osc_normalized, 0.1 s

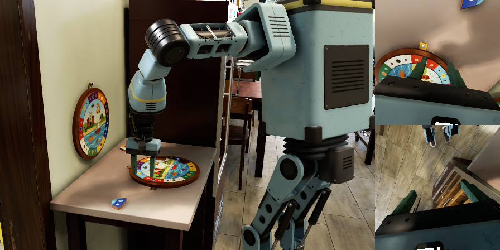R 286 -89 330, 0 0 -100, 0 100 0, 110. L 185 571 49, 0 0 -100, 66 75 0, 52. Base. Camera -816 1038 569, 80 -52 -30, -53 -85 4

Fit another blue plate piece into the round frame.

[0.000, 0.000, 0.000, 0.000, 0.000, 0.000, -1.00, -0.083, 0.124, 0.001, -0.005, -0.003, -0.012, 0.05, 0.000, 0.000, 0.000]
